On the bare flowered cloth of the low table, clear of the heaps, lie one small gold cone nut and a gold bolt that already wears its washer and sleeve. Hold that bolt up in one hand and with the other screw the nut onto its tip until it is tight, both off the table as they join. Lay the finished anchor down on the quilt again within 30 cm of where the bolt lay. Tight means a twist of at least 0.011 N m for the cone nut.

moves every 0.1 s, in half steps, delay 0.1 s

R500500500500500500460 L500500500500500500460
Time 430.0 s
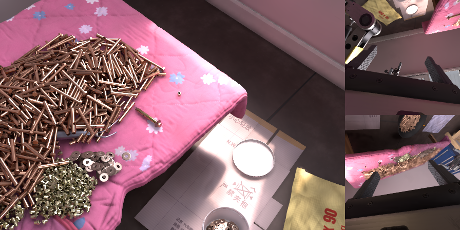C556 R597669347424564490488470405110e661641284 L504673285554560559450467580110e514656194

R492500504507496500460 L500494507504500501460
R479502512517490500460 L497484518512502504460
R454504526533480499464 L493464537524506507466
R429504541551470497500 L491444557538508512500
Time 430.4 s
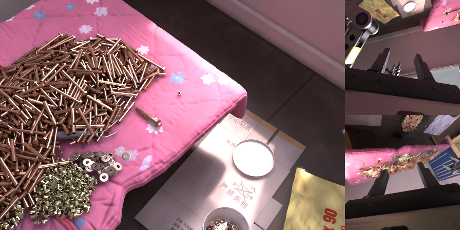C556 R592669350425565493495484401036e660642287 L503669289553556563453458577036e514656197

R415506550564464496500 L492432570547508516500
R408506553570460496500 L491424577552506520500
R405506555571456494500 L489422578551504522500
R405506558570456491500 L487424577550502523500
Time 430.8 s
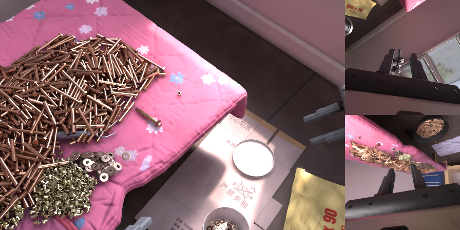C556 R572671361427569504526532409036e653647302 L501653305550537578465426557036e513657207

R406506556570456488500 L488424575550500523500
R406506556569456486500 L490422576551496524500
R405506555568454484500 L488424575550494526500
R405504555567454482500 L487428570546492525500
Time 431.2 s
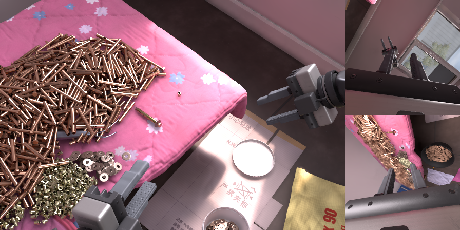C556 R551672373431571516556566450036e643648319 L499636322544514589481405524036e514657220

R406504556567454479500 L489442556537492521500
R406506556566454476500 L493460537524494515500
R406506556564454472500 L496480519513496506500
R405504555563454471500 L500492507
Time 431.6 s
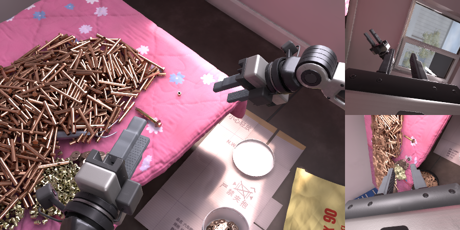C556 R531673386437572528577564508036e627646335 L497626331539500592492400504036e515656228

R405504555561454470500
R405506555560452467500 L501500498500500500500
R407506554557454465500
R412504551553456464500
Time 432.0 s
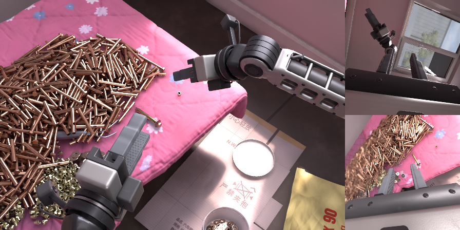C556 R510674398443572540576529558036e606639345 L497626331539500592492400504036e515656228

R428502539544464470500
R450502528531476480500
R472502515517488490500
R489502505506496495500
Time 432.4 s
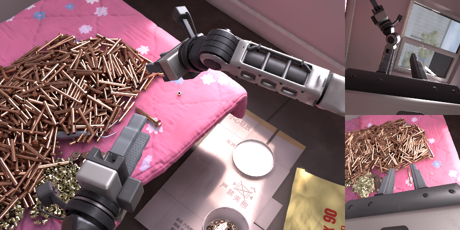C556 R499674405446570546566501576036e593634347 L497626331539500592492400504036e515656228

hold
hold
hold
Le492498494
Le469494478
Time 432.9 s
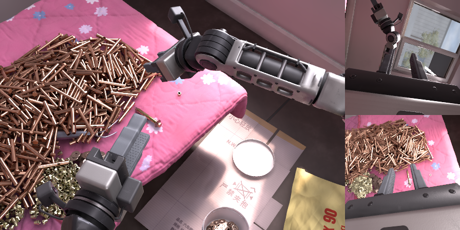C556 R498675405447571546565499576036e592634347 L497626331539500592492400504036e514656227

Le451490465
Le447486464
Le447482467
L500500500e450480470
